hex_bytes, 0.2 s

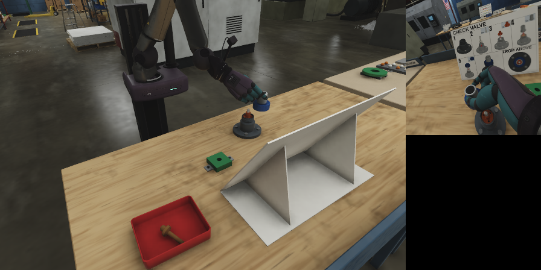R 191 354 759, 75 62 23, 30 0 -96, 16, tips 15 25 124, 15 67 125, 6 45 63, -10 43 56, -22 42 51. Base. Camera 1374, -2 56 83, 100 4 0

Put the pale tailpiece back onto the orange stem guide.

70C750786800800800FE4800800800800800800800800800800800800800800800800800800
